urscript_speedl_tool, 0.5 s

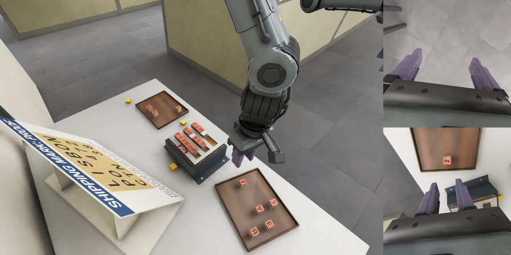R 134 449 286, 1 100 0, -87 1 -49, 34. L 665 344 607, 0 100 0, 50 0 87, 94. Camera 561, -1 74 67, 100 2 0

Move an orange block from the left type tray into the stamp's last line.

speedl(in_tool([0.224, -0.047, 0.082, 0.00, 0.00, 0.29]), a=5) # right
rq_move(164) # right
speedl(in_tool([0.000, 0.000, 0.000, 0.00, 0.00, 0.00]), a=5) # left
rq_move(0) # left
